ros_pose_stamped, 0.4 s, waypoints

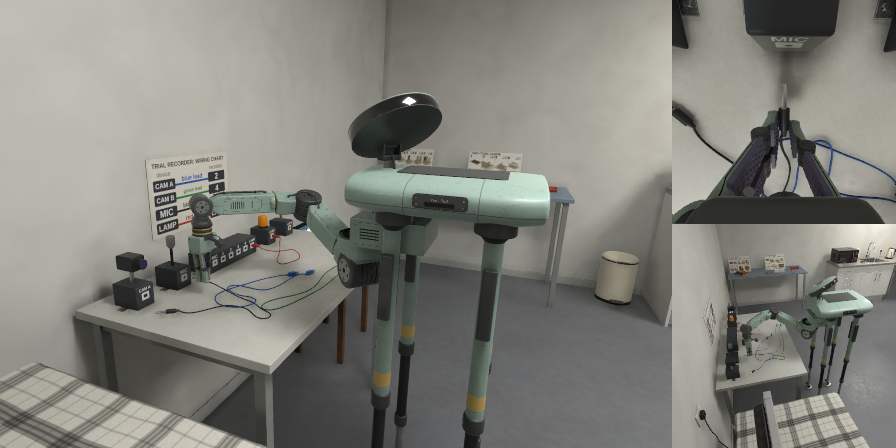R 764 52 61, 0 0 -100, 1 -100 0, 13. Base. Camera -160 1100 598, 38 -89 -25, -92 -40 2
pose: {position: {x: 0.7644, y: 0.0522, z: 0.0612}, orientation: {x: -1.000, y: -0.007, z: -0.001, w: 0.002}}
gripper: {position: 0.0127}
base: {forward: 0.0000, left: 0.0000, turn_left: 0.000}

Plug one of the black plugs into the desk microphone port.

pose: {position: {x: 0.7705, y: 0.0512, z: 0.0543}, orientation: {x: -1.000, y: -0.005, z: -0.001, w: 0.000}}
gripper: {position: 0.0069}
base: {forward: 0.0000, left: -0.0001, turn_left: 0.000}
